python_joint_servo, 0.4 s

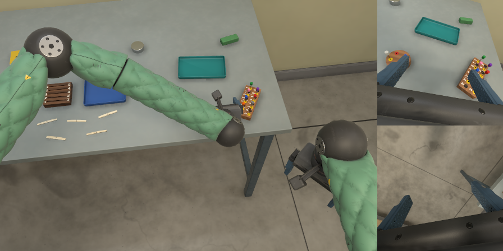R joints 100 46 -88 97 -83 98 -129, 818 -248 295, 0 0 -100, 0 100 0, 110. L joints 105 18 -127 89 55 -90 -54, 949 143 127, 55 65 -52, 76 -65 0, 110. Torso joints 638. Camera 407 -262 1074, 37 37 -85, 68 -73 -2
right.servo_j([1.740, 0.804, -1.535, 1.686, -1.445, 1.710, -2.248])
right.gripper.move(0.110)
left.servo_j([1.841, 0.307, -2.210, 1.545, 0.957, -1.567, -0.938])
left.gripper.move(0.110)
torso.move(0.638)

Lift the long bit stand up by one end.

right.servo_j([1.740, 0.805, -1.535, 1.687, -1.444, 1.709, -2.248])
left.servo_j([1.772, 0.309, -2.194, 1.520, 0.730, -1.352, -1.063])
